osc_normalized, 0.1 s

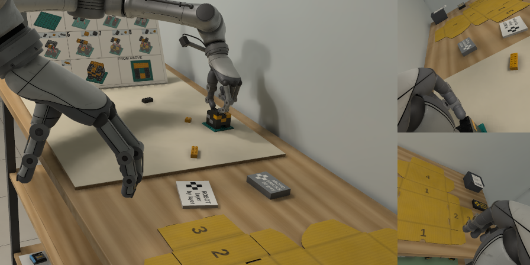R 492 -400 280, 0 0 -100, 100 0 0, 104, tips 9 -10 133, 25 112 135, 7 113 135, -11 113 131. L 688 434 62, -8 -9 -99, -58 81 -2, 13, tips 16 -30 122, 19 -71 124, 7 -48 71, -11 -45 63. Base. Camera 619 -997 598, 2 92 -39, 100 2 8

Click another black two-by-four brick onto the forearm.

[0.000, 0.000, 0.000, 0.000, 0.000, 0.000, -1.00, 0.000, 0.000, 0.000, 0.000, 0.000, 0.000, 0.000, 0.000, 0.000, 0.000, 0.000, 0.000, 0.001, 0.001, -0.020, 0.000, 0.000, 0.000, 1.00, 0.000, 0.000, 0.000, 0.000, 0.000, 0.000, 0.000, 0.000, 0.000, 0.000, 0.000, -0.007, 0.000, 0.000, 0.000]
